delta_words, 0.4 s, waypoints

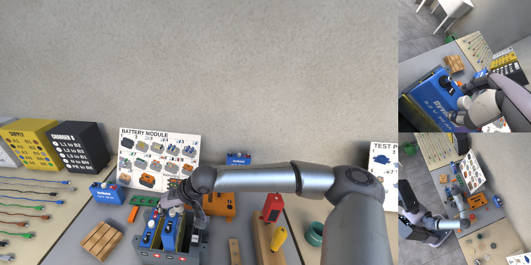R -85 480 282, -1 100 8, -99 -2 11, 30, tips 13 17 104, 19 59 105, 6 59 106, -9 36 47. Base. Head -18 32. Camera 666, 0 53 85, 100 0 0

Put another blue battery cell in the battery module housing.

R down 16 tipright 1 close 15t503535486i499482494m499482491r500500500 B500500500
